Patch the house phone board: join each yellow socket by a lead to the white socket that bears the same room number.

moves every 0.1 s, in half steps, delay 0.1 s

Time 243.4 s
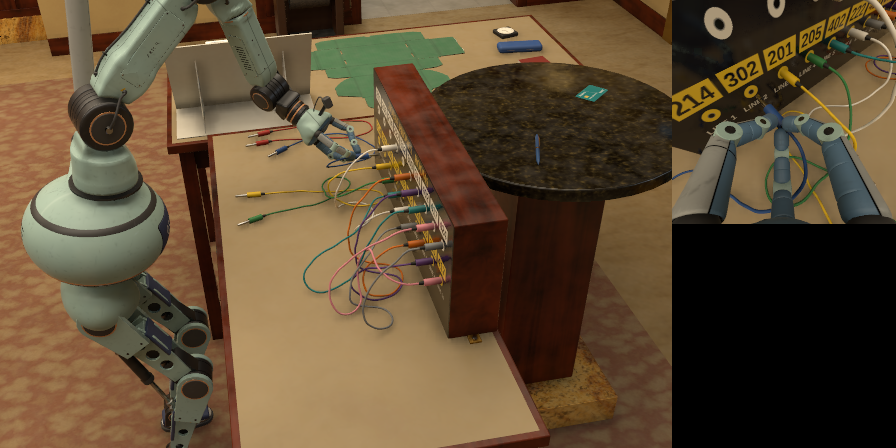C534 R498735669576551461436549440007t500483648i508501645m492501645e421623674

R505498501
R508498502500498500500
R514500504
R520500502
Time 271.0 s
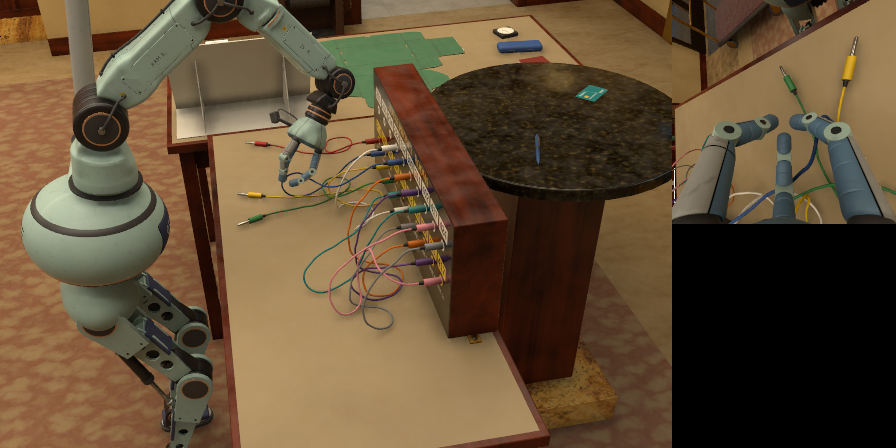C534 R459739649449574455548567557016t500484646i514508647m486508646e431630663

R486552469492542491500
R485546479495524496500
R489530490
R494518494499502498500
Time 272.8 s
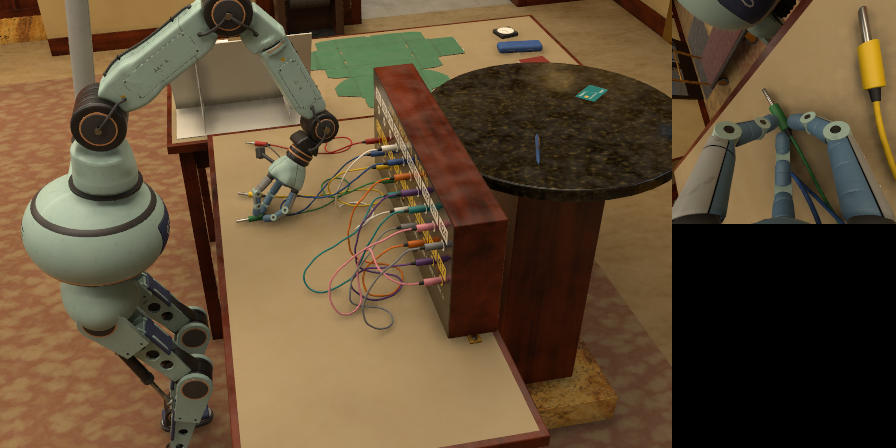C534 R444757642442574466565567537013t500484646i513504645m487505645e436635657

Rt500501500i500505502
Rt500505498i495502499m505502499
Rt500506498i495501499
Ri488498497m512498497
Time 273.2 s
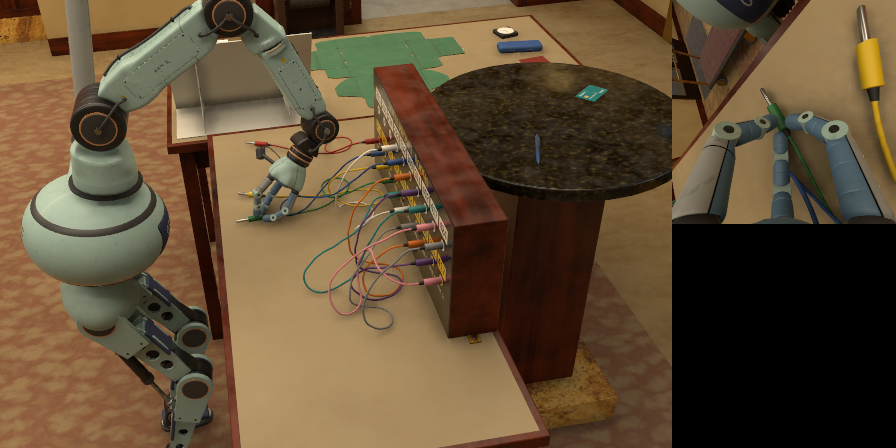C534 R444758643442575467564567538012t500484646i512503644m487503644e437635657

R497508499i478494489m522495490
Ri478495489
hold
Rm520497490
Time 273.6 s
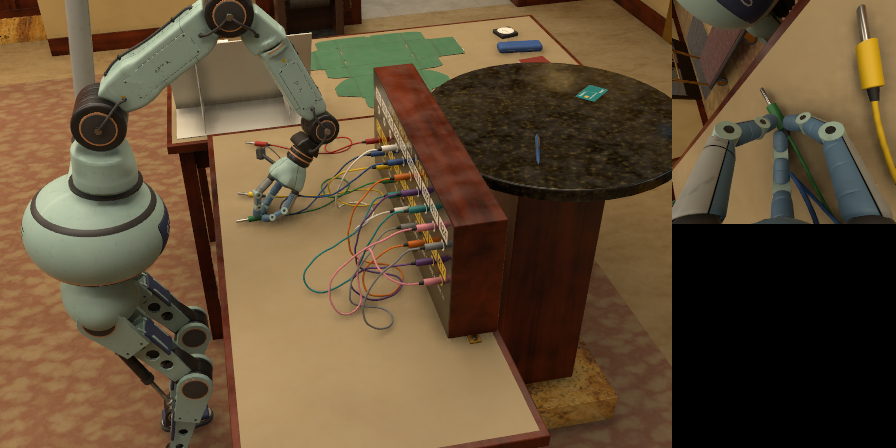C534 R444758643442574467564567537009t500483647i510501645m489501645e437636657

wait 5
Rt500501500i505507502m496507502
R496506498i505508502m495508502
Ri506509503m495509503
R497502499t500501500i505510503m495509503
R502492499499502498500t500501500i505511504m495510504
R508480498499506498500i505511504m496511504
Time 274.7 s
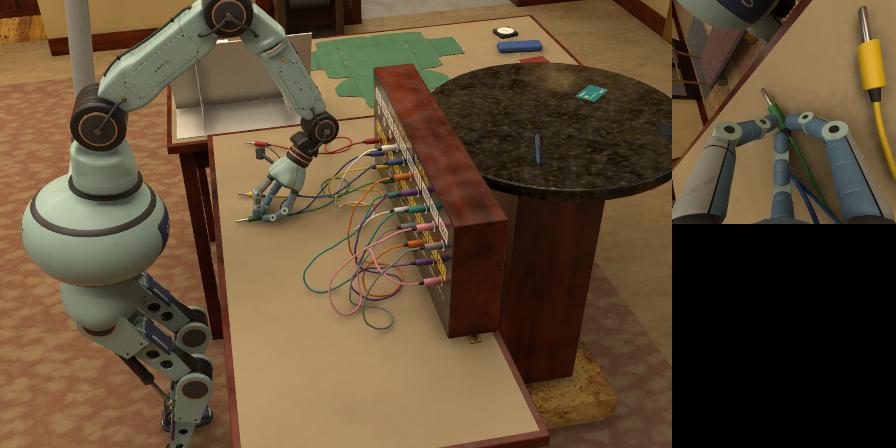C534 R443757642442574467564567537012t500484647i512504645m487504645e437635657

R524470493502518499500
R540466488502530499500i501502501m500501500
R544476488501534497500i498495499m502496499
R539490491501530497500i497494498m502495498
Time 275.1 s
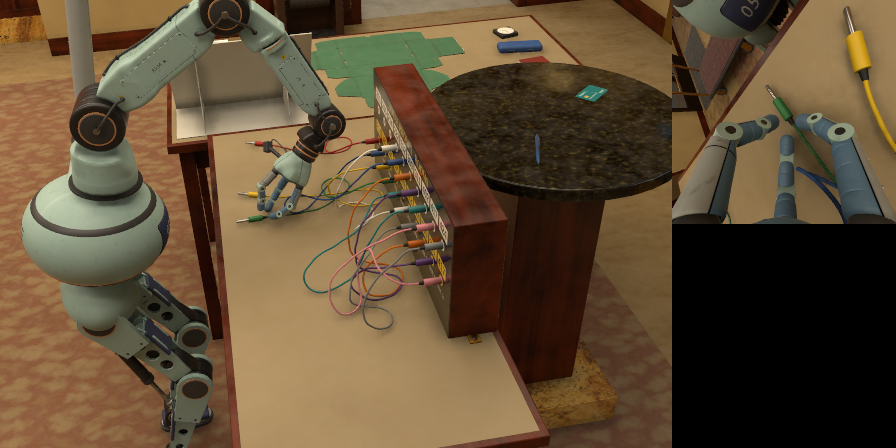C534 R448752641439575475569566529023t500485647i517514648m484514648e436633653

R526496494501520497500m502496499
R514500496500510500500
R504500500500504500500
hold
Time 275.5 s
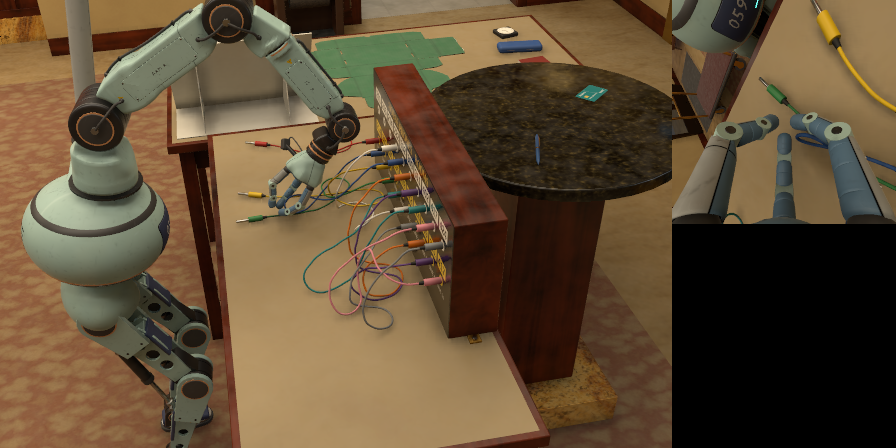C534 R454750640437576485574565518016t500485647i514509647m486509647e438636649

hold
hold
hold
R486502499
R468504500501500497500
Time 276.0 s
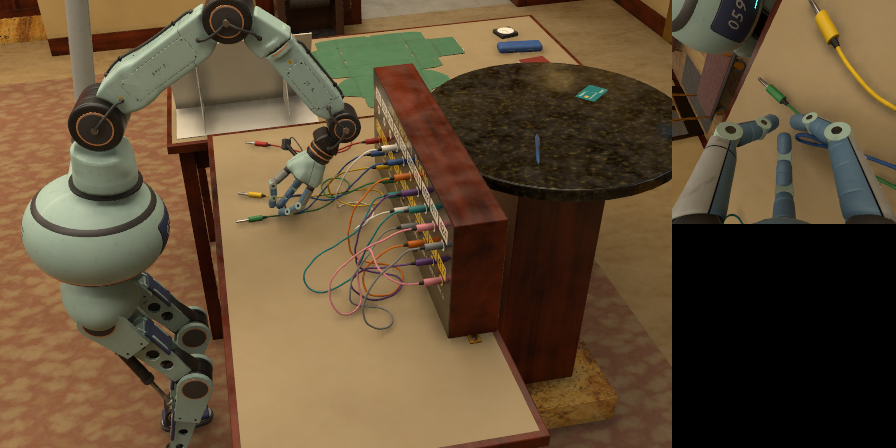C534 R454750640437576485574565517016t500485647i514508647m486508647e438636649

R454510501
R451518503501502497500
R464528502501502497500
R479536500
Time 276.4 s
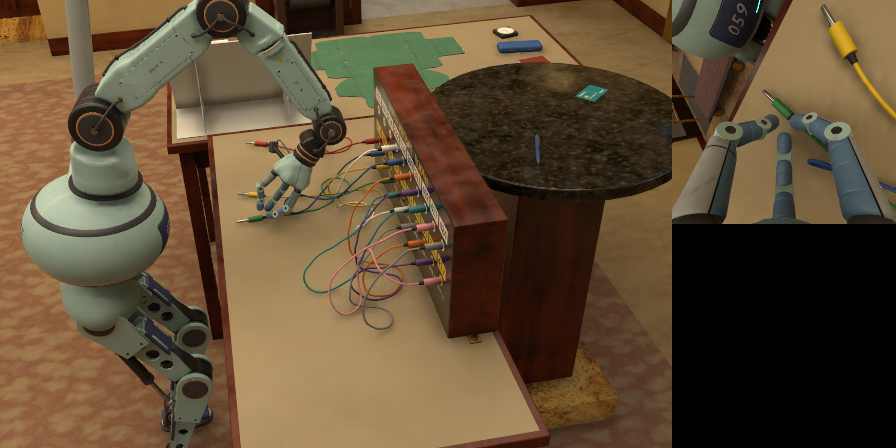C534 R446752641438577486575563517016t500485647i514508647m486508647e435632649

R491530501
R498516501
R497512499
Ri501505502m499505501
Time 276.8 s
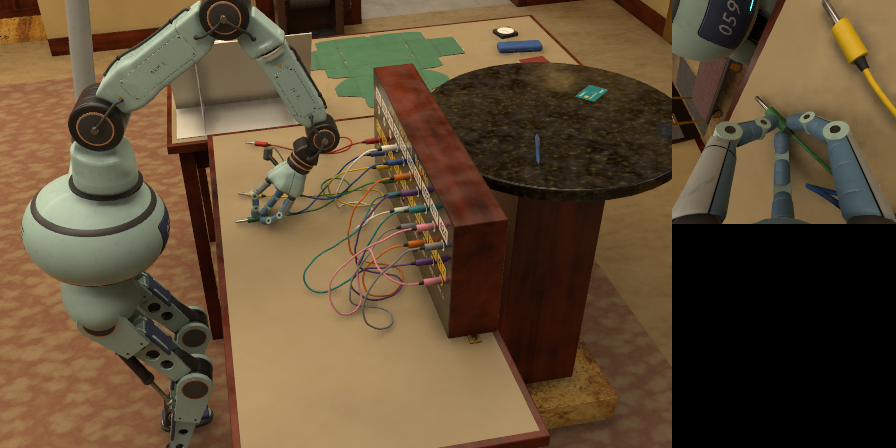C534 R443757641439578486576563517013t500484647i513504645m487504645e437634649

Rm499506502
Ri501506503m499507502
Rt500501499i502507503m499508502
Ri502508503
Ri488496496m511497497
Ri479492490m522493490
Ri480493490
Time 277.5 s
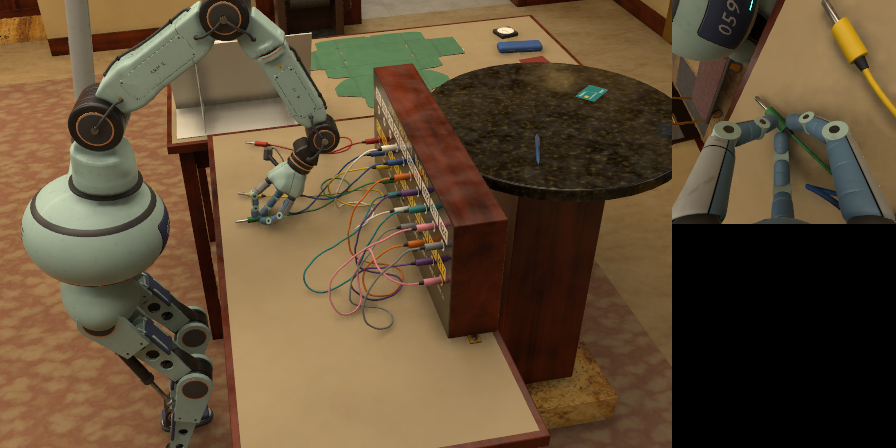C534 R443757641439578486576563517012t500483646i512504645m487503645e437634649

Rt500505499i485496493m516496492
Rt500507498
Rm514498493
Rt500508497i486498493
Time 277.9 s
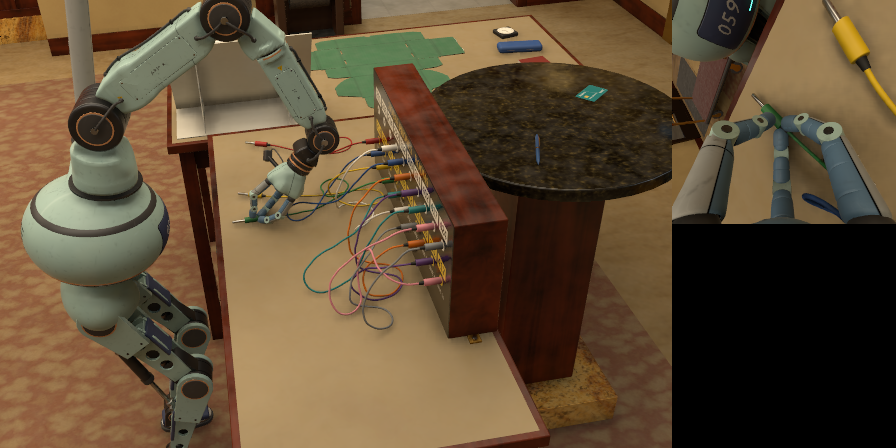C534 R443758641438577486575563517009t500480648i509500644m492500644e437634649

hold
hold
hold
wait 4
R502490499
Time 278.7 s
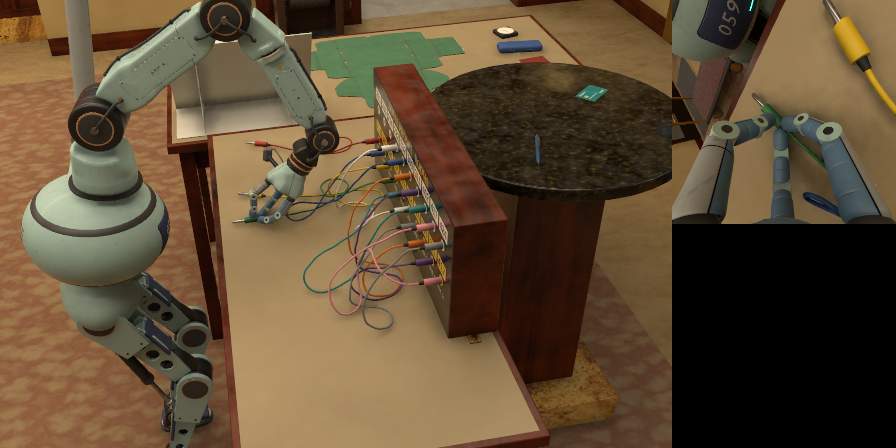C534 R443758641438577486575563517009t500480648i509500644m492500645e437634649

R503470501502496499500
R506442506503486501500
R509420511505472501500t500501499
R516414519509456504500t500501500
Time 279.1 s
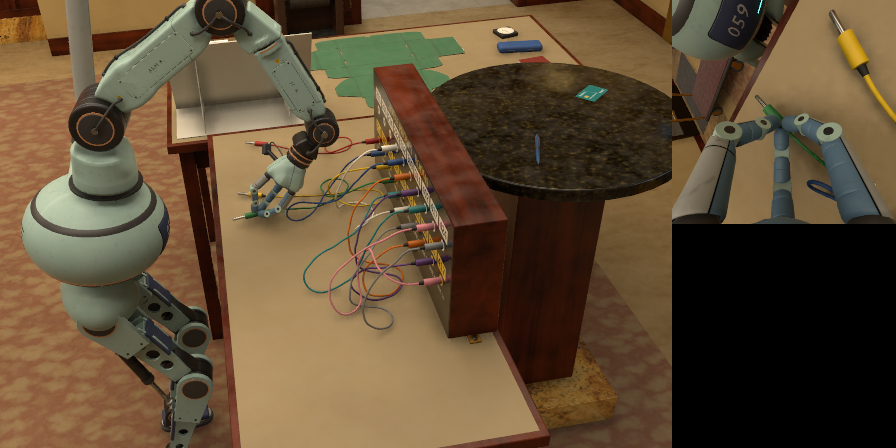C534 R443751641439577484575563521005t500485646i508501645m492501645e433630650

R520420526512442509500
R524432530513430514500t500501500
R525446532511426515500
R525454532510424517500
